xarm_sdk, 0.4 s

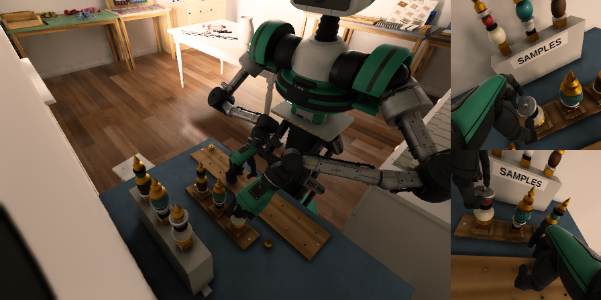R 384 11 76, 13 23 -97, 92 -39 3, 22, tips 16 21 106, 17 73 107, 6 43 74, -10 40 66, -21 39 60. L 498 110 121, 3 -27 -96, -100 1 -3, 31, tips 15 -15 108, 16 -79 109, 6 -44 65, -10 -43 57, -22 -41 52. Base. Camera 797 381 702, -50 -56 -66, -75 66 1
right.set_servo_cartesian([383.7, 10.6, 76.1, 178.3, -15.1, 67.3])
right.set_gripper_position(198)
right.move_thumb(16.2, 20.8, 106.4)
right.move_index(16.7, 73.0, 107.4)
right.move_middle(6.3, 43.3, 74.3)
right.move_ring(-9.9, 40.1, 66.0)
right.move_little(-21.3, 39.2, 59.7)
left.set_servo_cartesian([497.5, 109.9, 121.2, -178.3, -15.4, -90.9])
left.set_gripper_position(276)
left.move_thumb(15.2, -15.4, 108.0)
left.move_index(16.5, -78.7, 109.0)
left.move_middle(6.3, -44.4, 64.7)
left.move_ring(-10.0, -42.7, 57.0)
left.move_little(-22.1, -41.0, 51.6)
base.move(0.0, 0.0, 0.0)

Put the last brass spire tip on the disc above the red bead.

right.set_servo_cartesian([383.5, 10.6, 76.2, 178.3, -15.1, 67.3])
right.move_thumb(16.2, 20.6, 106.4)
right.move_index(16.7, 73.1, 107.3)
right.move_middle(6.3, 43.4, 74.4)
right.move_ring(-9.9, 40.0, 65.4)
right.move_little(-21.0, 39.4, 59.6)
left.set_servo_cartesian([497.0, 110.5, 133.0, -178.3, -16.1, -90.4])
left.set_gripper_position(288)
left.move_thumb(14.9, -14.4, 108.6)
left.move_index(15.7, -80.0, 109.2)
left.move_middle(6.3, -43.5, 73.7)
left.move_ring(-9.9, -41.9, 63.5)
left.move_little(-20.4, -38.7, 57.8)
base.move(0.1, 0.1, 0.0)
